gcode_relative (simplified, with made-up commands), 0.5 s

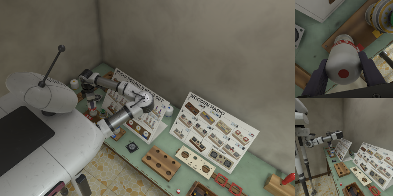R 510 232 121, 1 0 -100, -50 -86 0, 50. Base. Camera -35 -539 1199, 56 37 -74, 62 -78 7

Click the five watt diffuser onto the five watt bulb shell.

G91 G1 X0.4 Y0.1 Z0.0 A0.0 B0.0 C0.0 S61.4
